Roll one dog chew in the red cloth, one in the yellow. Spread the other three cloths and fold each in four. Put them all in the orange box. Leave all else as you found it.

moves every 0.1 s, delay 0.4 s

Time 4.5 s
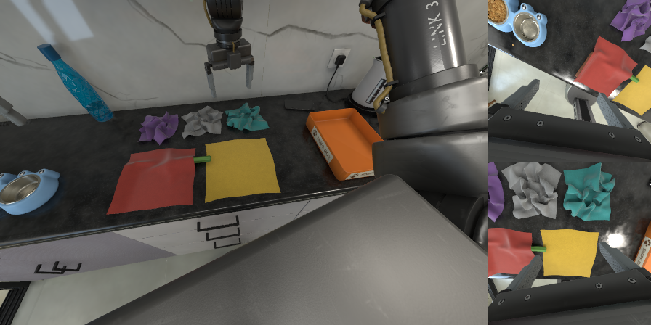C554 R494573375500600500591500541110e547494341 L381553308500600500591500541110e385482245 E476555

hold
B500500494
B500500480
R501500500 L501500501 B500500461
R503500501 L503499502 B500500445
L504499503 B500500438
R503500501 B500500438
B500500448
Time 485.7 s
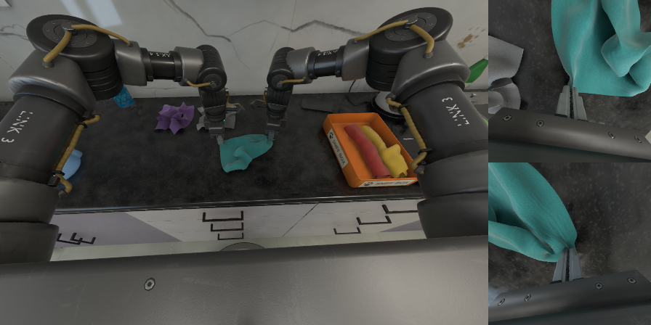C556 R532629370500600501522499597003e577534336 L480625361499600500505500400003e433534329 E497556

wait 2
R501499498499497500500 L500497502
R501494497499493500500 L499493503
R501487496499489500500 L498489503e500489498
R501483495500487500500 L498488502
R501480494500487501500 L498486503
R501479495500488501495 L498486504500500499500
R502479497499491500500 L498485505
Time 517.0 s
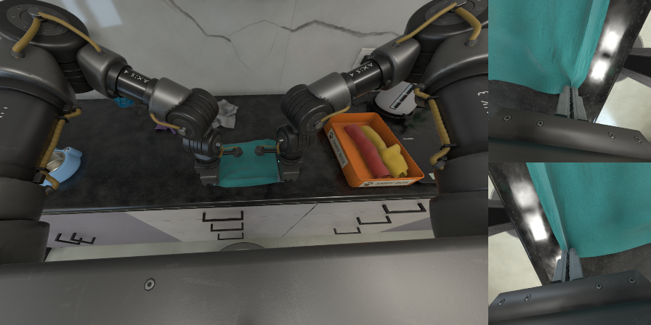C556 R536629322500600500495500600003e587528334 L479629318501600500505500400003e427530328 E497556

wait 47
R501497499499500499500 L499496500
R501489499498500499500 L499489500498500501500
R501480499497500499500 L499480500498500501495
R501475498497500500500 L500475499498500501500
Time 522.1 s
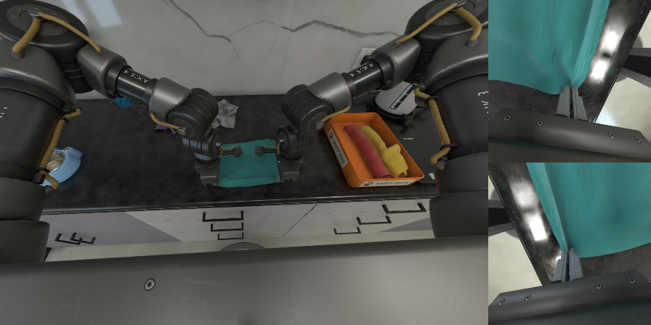C556 R536629322500600500495500600003e587528334 L479629319501600500505500400003e427530328 E497556

R501472497497500500500 L500472497498500500500
R501471497497500500500 L500472498497500500500
R500469496496500499500 L500469497496500500500
R500467494495500499500e505473489 L500467495495500500500
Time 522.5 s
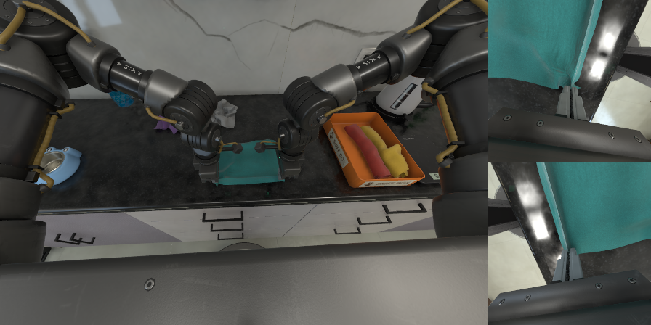C556 R536623321500600497495503600003e588523332 L479622318500600498505498400002e426524326 E497556

R500463491495501499500 L500463492495500500500
R500459489494501500500 L501460489494500500500e494471487
R501459487494500500500 L501459486494500500500e494471485
R501459486493499500500 L501458485493500500500
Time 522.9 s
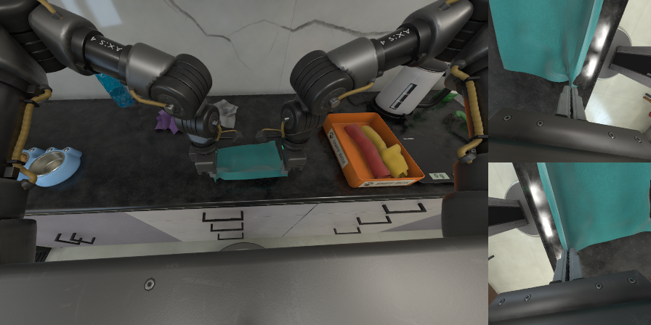C556 R536611319501600492495508600003e591514328 L479610317500600493505493400002e423516323 E497556

R501461485493500499500 L501461485493500500500
R500464485493500499500 L501464485493500500500
R500467485493500499500 L501467485493500500500
R500469485493500499500 L501469484493500500500
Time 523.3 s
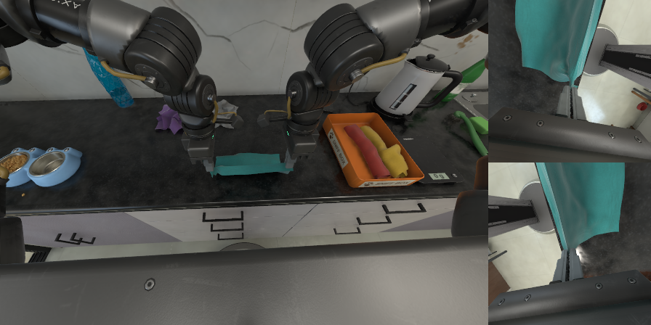C556 R536595315501599485495515599003e594504322 L480595312501599486505485401002e420505318 E497556

R501470484493500499500e505483487 L501470483493500500500
R501471483493500500500 L501471482493500500500
R501473483494500500500 L500473483493500499500
R500476483494500500500 L500477483493500499500
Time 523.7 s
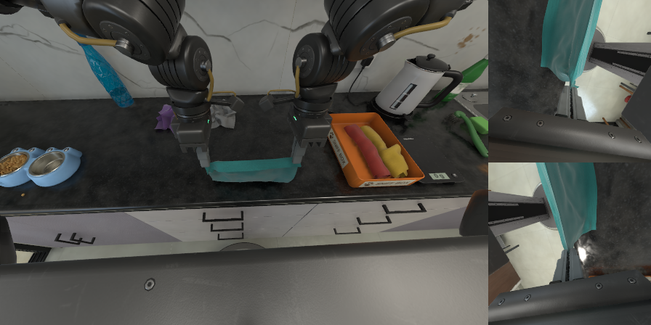C556 R536581309502597476495524597003e597497317 L480581306501597477505477403001e418499313 E497556

R500483484494500499500 L501482485494500500500e496493493
R500489486495500499500 L501489486495500500500e499495495
R501495487496500500500 L501495487496500500500e498499499
R502498488497500500500 L500498488497500500500
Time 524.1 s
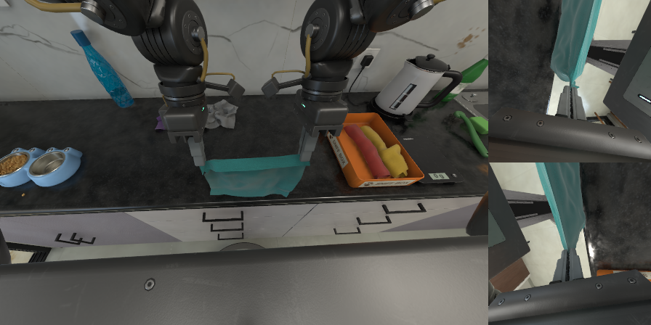C556 R537570303502595468496532595003e599492313 L480570300502595468505468405001e415495310 E497556

R501500489 L500500489
R500501490498500500500 L500501490498500500500
R500501491498500500500 L500502491498500500500
R500501493 L500501492
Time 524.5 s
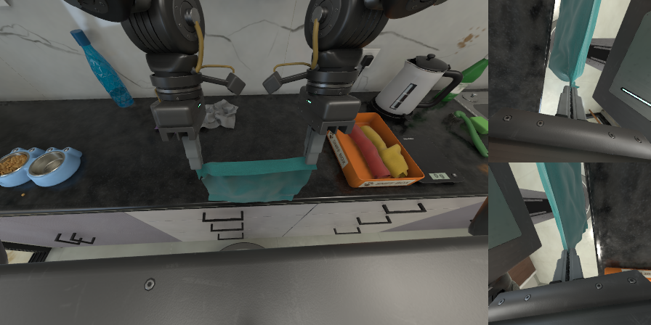C556 R537567297502593463496537593003e600491312 L481567294502593463505463407001e415494309 E497556

R500501496 L501501496499500500500
hold
L500500500
hold
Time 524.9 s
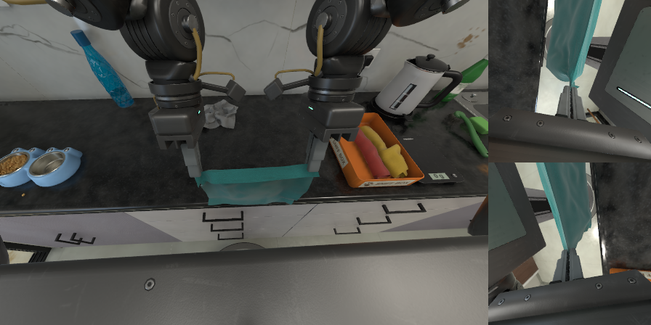C556 R537568294502592461496539592003e601492312 L481568291501592461505461408001e414495310 E497556

hold
hold
hold
hold
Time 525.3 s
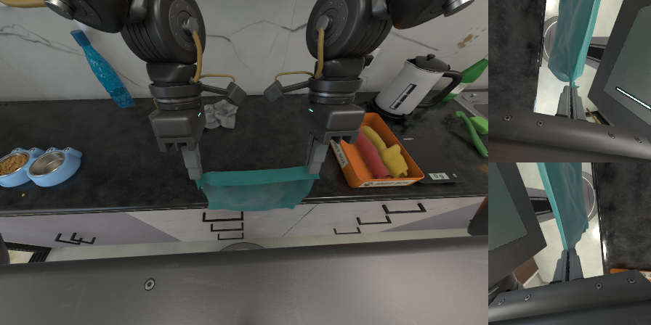C556 R537568293502592461496539592003e601493312 L481568290501592461505461408001e414495310 E497556

hold
hold
hold
hold
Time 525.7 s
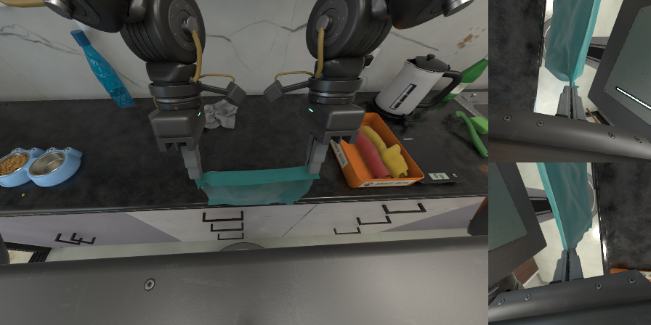C556 R537568293502592461496539592003e601493312 L481568290501592461505461408001e414495310 E497556

hold
hold
hold
hold
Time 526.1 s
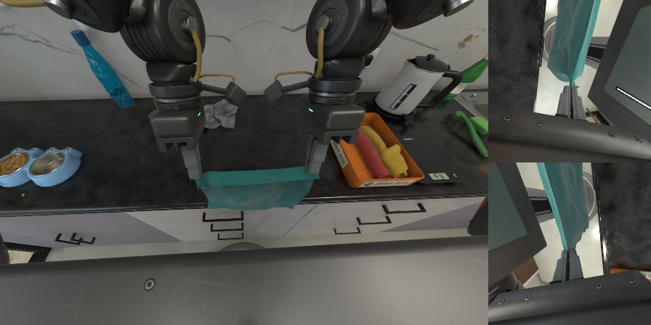C556 R537568293502592461496539592003e601493312 L481568290501592461505461408001e414495310 E497556

hold
hold
hold
hold
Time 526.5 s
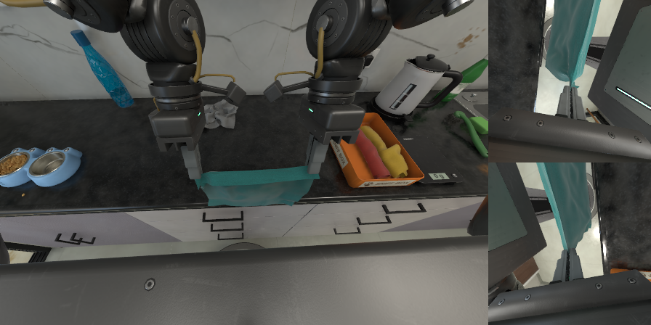C556 R537568293502592461496539592003e601493312 L481568290501592461505461408001e414495310 E497556

hold
hold
hold
hold
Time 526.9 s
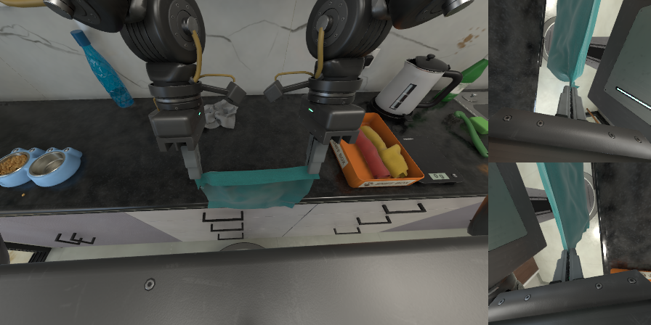C556 R537568293502592461496539592003e601493312 L481568290501592461505461408001e414495310 E497556

hold
hold
hold
hold
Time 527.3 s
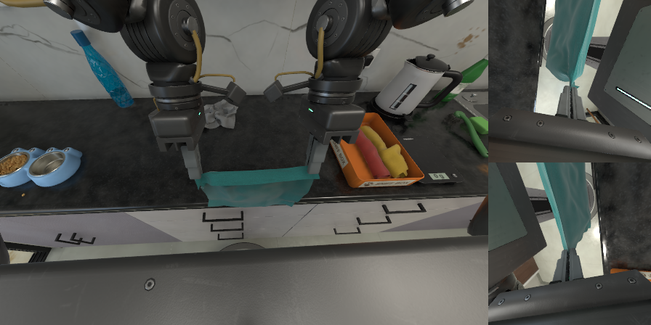C556 R537568293502592461496539592003e601493312 L481568290501592461505461408001e414495310 E497556

R501507499 L500508499
R501516499 L500516499
R501523500 L500523499
R500526500e496513511 L500526500499500499500
R500528500e496515512 L500528500
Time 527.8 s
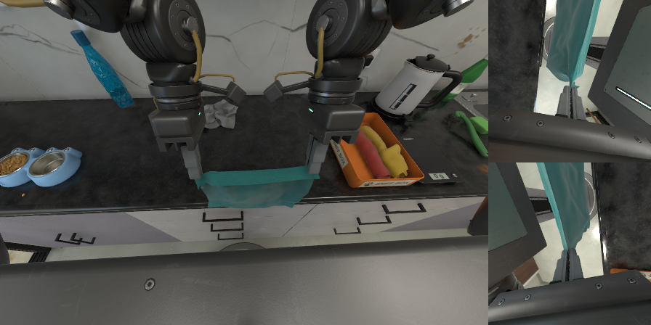C556 R537568293502592461496539592003e601493312 L481568290502592461505461408001e414496310 E497556

R500529499e496516513 L499529500
R500528499e496518514 L499528499
R501527500e496516512 L500526500
R500525503 L500525503501500500500
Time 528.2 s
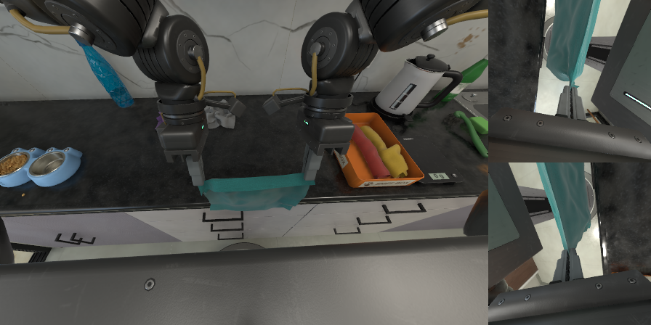C556 R537577293502592461496539592003e600498317 L481577290502592460505460408001e415502315 E497556

R500524507 L500524508
R499522514501500500500 L499523514502500500500
R499522519502500501500 L499522519
R499521523503500501500 L499520523502500500500
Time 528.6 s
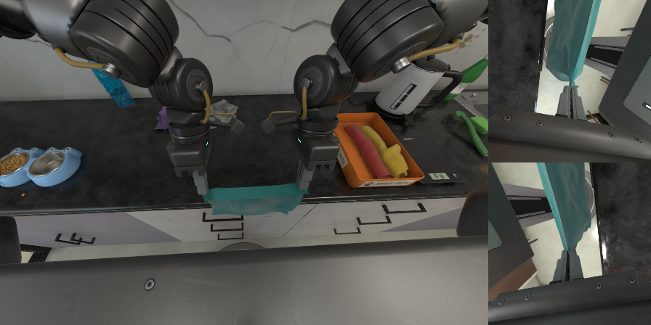C556 R537588293502592461496540592003e598505322 L481588290502592460505460408001e417509319 E497556

R500520524503500500500 L499519524502500500500
R499518526503500500500 L498518526503500500500e505506503
R499516526 L498517526503500500500
R498515528503500500500 L499515529503500500500
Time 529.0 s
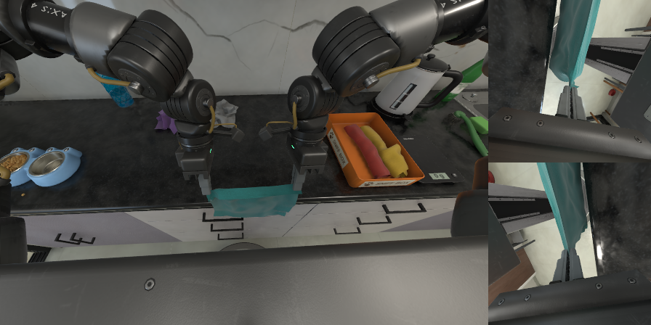C556 R537596299502592462495538592003e596511326 L481597296502592462505462408001e418515322 E497556

R499515530503500500500e491504504 L499515530503500500500
R498514532503500500500e491504504 L499514532503500500500
R498514534503500500500 L498514533503500501500
R498513533503500500500 L498513533503500501500
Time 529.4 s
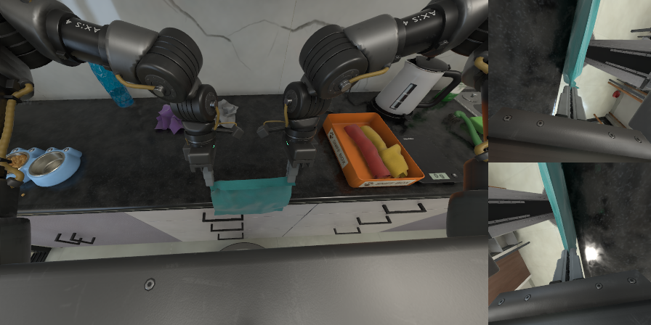C556 R537604309501593464495536593003e594515328 L480604306502594465505465406001e420518323 E497556

R499513533503500500500 L498513533503500500500
R499513532503500500500 L499512532503500500500
R498513532504500500500 L499513532503500500500
R498512532504500500500 L498513532504500500500
